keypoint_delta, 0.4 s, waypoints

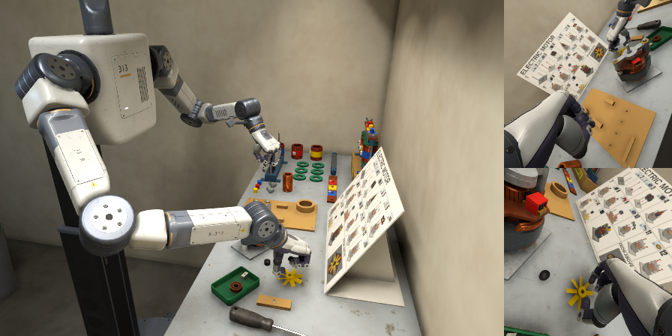R 94 615 738, 2 100 -4, 83 1 56, 16, tips 17 24 106, 18 67 107, 6 43 73, -10 40 65, -21 39 58. L 42 482 1120, -3 100 1, -73 -3 69, 0, tips 21 -43 80, 18 -44 123, 6 -44 74, -10 -41 66, -22 -39 60. Base. Camera 644, 0 39 92, 100 1 0

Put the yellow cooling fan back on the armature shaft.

R499503499498500499505499503t500499501i499503501m500500502r500500501l500500501 L500500500t500499500i500498500m500500500r500500500l500500499 B500500500
